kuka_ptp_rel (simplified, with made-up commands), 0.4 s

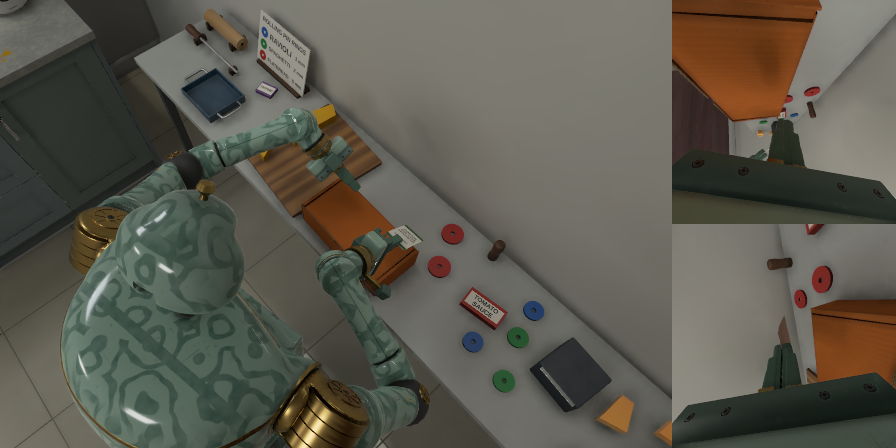R joints 30 19 -58 122 115 119 -68, 475 -108 194, 86 -17 -48, -48 7 -88, 0. L joints 55 26 -50 74 115 -80 -64, 553 66 168, 6 -77 -64, 91 -21 35, 0. Torso joints 395. Base. Camera -5 -308 1227, 37 29 -88, 60 -80 -1

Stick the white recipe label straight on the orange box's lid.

R: PTP_REL {A1 -0.80, A2 -12.30, A3 -11.79, A4 -18.63, A5 -17.12, A6 -5.75, A7 15.07}
R: GRIP(0.0)
L: PTP_REL {A1 -0.02, A2 -0.05, A3 0.00, A4 -0.12, A5 0.00, A6 0.00, A7 -0.09}
